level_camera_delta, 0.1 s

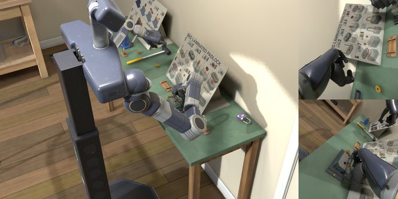R 95 1289 1512, 0 100 0, -51 0 86, 3, tips 17 34 107, 20 59 109, 6 45 70, -10 42 62, -22 40 56. L 7 1163 1858, 39 86 32, -89 25 39, 14, tips 17 -26 106, 17 -68 108, 7 -43 74, -10 -40 66, -22 -39 59. Base. Camera 1346, -3 64 77, 100 5 0

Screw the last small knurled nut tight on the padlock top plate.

R500500499500500500501t502499500i498501500m500500500r500500500l500500500 L500500500500500500501t500500500i500500500m500499499r500500500l500500499 B500500500
